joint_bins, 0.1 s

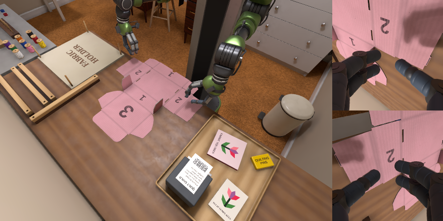R joints 12 -21 119 -5 -88 -94, 366 -212 88, 22 54 -82, 3 83 55, 20, tips 0 -19 146, 12 18 146, -12 18 146. L joints 10 -21 117 -4 -78 -90, 404 203 87, 34 -53 -77, 6 83 -55, 20, tips 0 19 146, 12 -18 147, -12 -18 147. Torso joints 739. Base. Camera 824 408 690, -41 -34 -84, -65 76 1

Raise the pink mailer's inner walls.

134 129 124 125 130 128 41 128 128 128 128 128 128 128 128 128 135 128 126 125 120 126 40 128 128 128 128 128 128 128 128 128 128 128 128 128
